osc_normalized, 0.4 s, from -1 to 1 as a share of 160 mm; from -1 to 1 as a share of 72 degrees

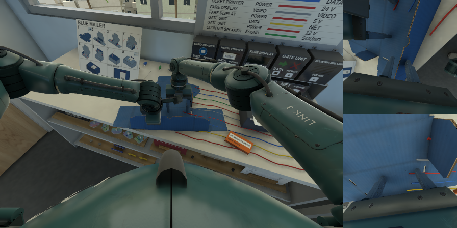R 544 -31 767, -27 0 -96, 0 -100 0, 80. L 466 62 814, 39 1 -92, -92 0 -39, 30. Base. Head 0 50. Camera 105 0 1256, 64 0 -76, 0 -100 0

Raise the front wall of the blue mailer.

[0.000, 0.000, 0.000, 0.000, 0.000, 0.000, -0.45, 0.091, 0.001, -0.120, -0.003, 0.036, -0.003, 0.46, 0.000, 0.000, 0.000, 0.000, 0.000]
